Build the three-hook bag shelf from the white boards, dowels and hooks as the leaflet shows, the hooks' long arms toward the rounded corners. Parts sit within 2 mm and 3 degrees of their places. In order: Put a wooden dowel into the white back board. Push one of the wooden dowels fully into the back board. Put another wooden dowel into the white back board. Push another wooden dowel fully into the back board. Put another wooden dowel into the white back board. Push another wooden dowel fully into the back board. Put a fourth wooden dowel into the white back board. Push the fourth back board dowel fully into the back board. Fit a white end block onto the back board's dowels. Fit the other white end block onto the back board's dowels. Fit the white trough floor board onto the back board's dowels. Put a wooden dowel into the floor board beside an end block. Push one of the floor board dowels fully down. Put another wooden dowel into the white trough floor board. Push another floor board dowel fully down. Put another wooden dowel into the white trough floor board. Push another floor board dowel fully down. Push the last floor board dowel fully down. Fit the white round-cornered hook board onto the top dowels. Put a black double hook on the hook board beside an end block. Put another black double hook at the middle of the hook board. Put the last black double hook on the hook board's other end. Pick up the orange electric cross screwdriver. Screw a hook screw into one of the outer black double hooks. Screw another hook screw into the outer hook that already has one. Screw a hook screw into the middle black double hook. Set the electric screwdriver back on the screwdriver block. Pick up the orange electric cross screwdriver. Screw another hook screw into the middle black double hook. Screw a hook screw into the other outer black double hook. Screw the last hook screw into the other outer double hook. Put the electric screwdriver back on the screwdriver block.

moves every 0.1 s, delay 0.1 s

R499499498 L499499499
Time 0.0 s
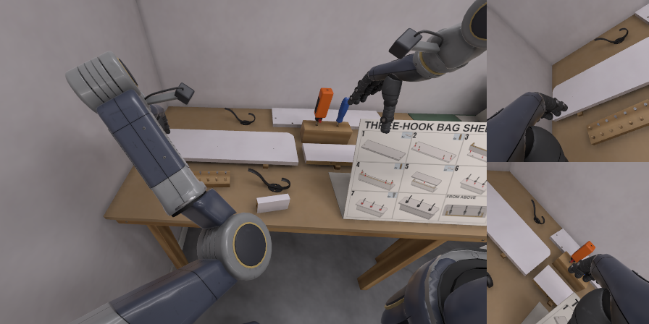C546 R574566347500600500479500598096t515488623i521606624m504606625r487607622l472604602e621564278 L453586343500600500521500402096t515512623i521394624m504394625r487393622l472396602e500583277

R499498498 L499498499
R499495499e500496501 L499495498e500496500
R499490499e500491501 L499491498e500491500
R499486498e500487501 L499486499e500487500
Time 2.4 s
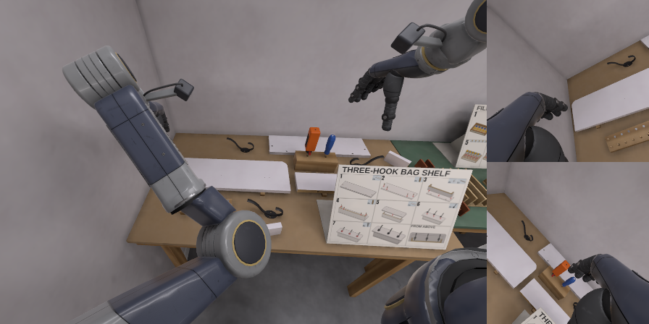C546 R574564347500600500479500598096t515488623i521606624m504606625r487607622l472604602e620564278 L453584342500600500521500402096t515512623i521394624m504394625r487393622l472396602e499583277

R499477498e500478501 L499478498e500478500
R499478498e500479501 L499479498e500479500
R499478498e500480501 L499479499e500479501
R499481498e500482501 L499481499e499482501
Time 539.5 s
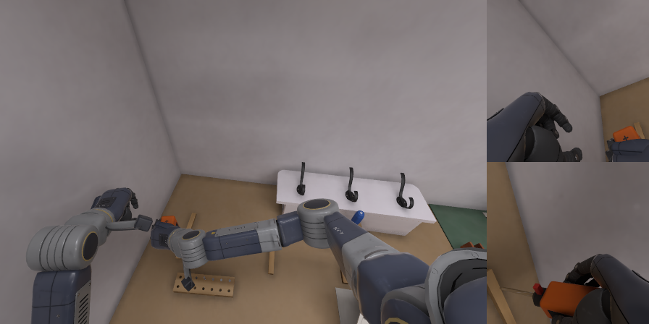C546 R445666324495574567400500493036t515520624i521571625m505571625r488570622l473567609e550612303 L430625317495597525520526405013t515473624i515433626m506457574r490459566l478461560e434636223

R534487533500509500500e526503496
R539485536500509500500t502539486e530503494
R545484537500509500500e532504491
R550482536500509500500e534504489
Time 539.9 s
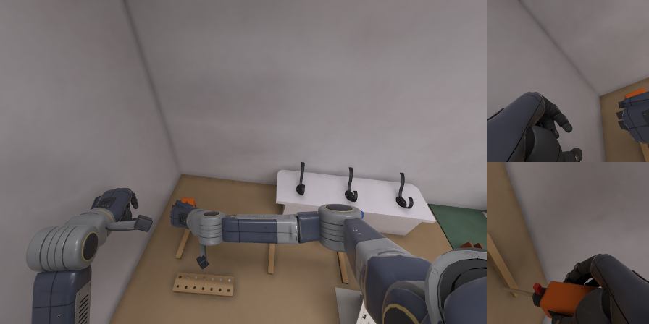C546 R460661339503575566400500505036t515520624i521571625m505571625r488570622l473567609e561613301 L430625317495597525520526406013t515473624i515433626m506457574r490459566l478461560e433636223

R555480534500509500500e534503486
R559479532500509500500e534502484
R562477530500509499500e533502481
R564476526500508499500e531502479
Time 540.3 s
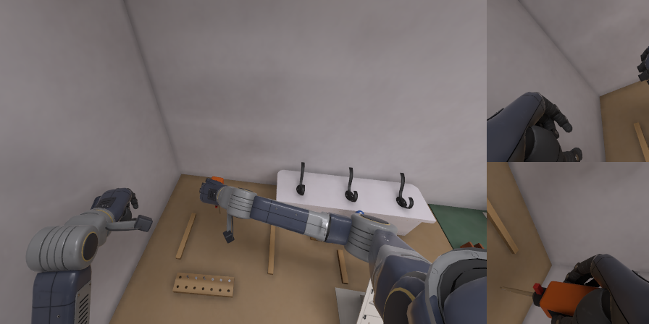C546 R483653355512575565402500518036t516520624i521571625m505571625r488570622l473566609e577615294 L430625317495597525520526405013t515473624i515433626m506457574r490459566l478461560e433636223

R566474521501508500500e531500477
R567474516500507500500e530499476
R568473511500506499500e527499475
R567472507500505499500e524498474
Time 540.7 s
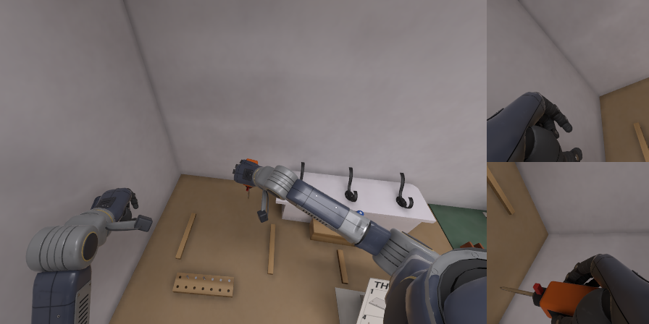C546 R512643365519575564404500529036t516520624i521571625m505571625r488570622l473566609e591615284 L430625317495597525520526405013t515473624i515433626m506457574r490459566l478461560e433636223

R564472502500504500500e522496475
R561472497500504500500e520496476
R557473493500503499500e517496477
R551475491499502499500e514495479
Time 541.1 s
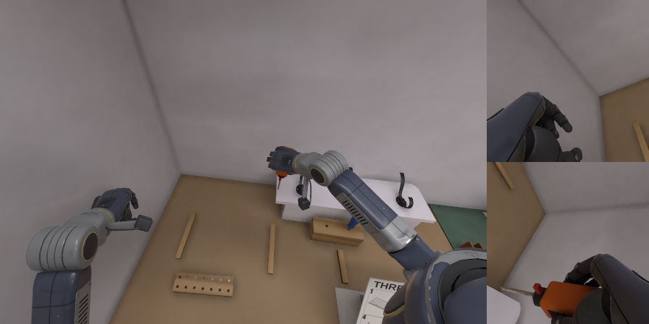C546 R541631367524574563407500536036t516520624i521571625m505571625r488570622l473566609e601614272 L430625317494597525520526405013t515473624i515433626m506457574r490459566l478461560e432636223

R545477489499502500500e512494481
R538480488500502500500e511495484
R530483489e509495487
R522486490
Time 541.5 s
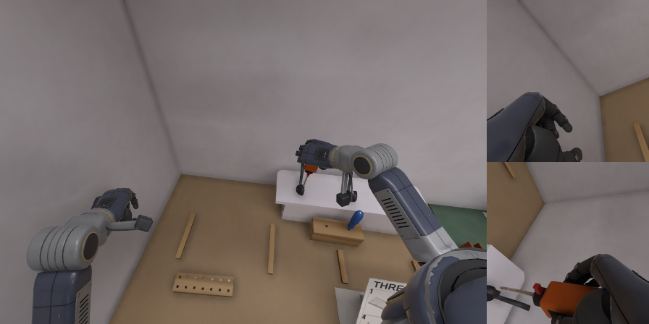C546 R561621363525574562408500538036t516520624i521571625m505571625r488570622l473566609e606613262 L430625317494597525520526405013t515473624i515433626m506457574r490459566l478461560e432636223

R514491493
R507495496500501500500
hold
hold
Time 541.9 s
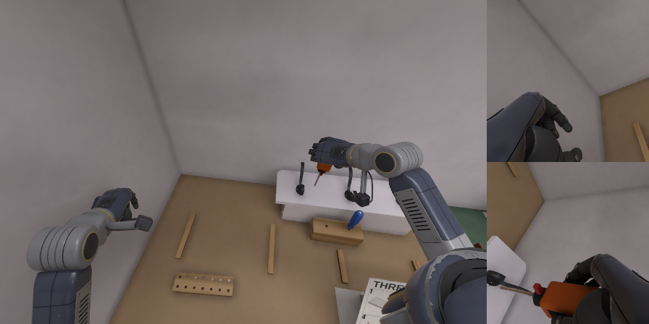C546 R569618361526574562408500539036t516520624i521571625m505571625r488570622l473566609e608612259 L430625317494597525520526406013t515473624i515433626m506457574r490459566l478461560e433636223

hold
hold
hold
R498498497
hold
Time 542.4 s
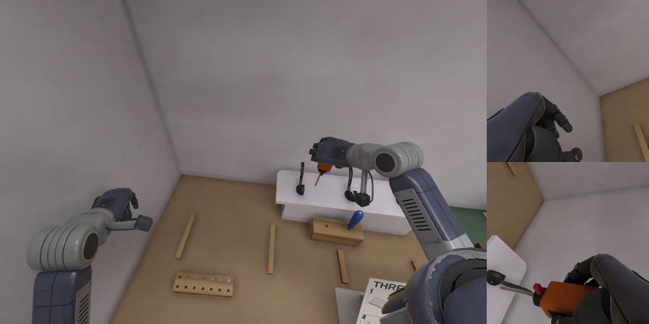C546 R569618361526574561408500539036t516520624i521571625m505571625r488570622l473566609e608612259 L430625317494597525520526405013t515473624i515433626m506457574r490459566l478461560e433636223

R498499498
hold
hold
hold
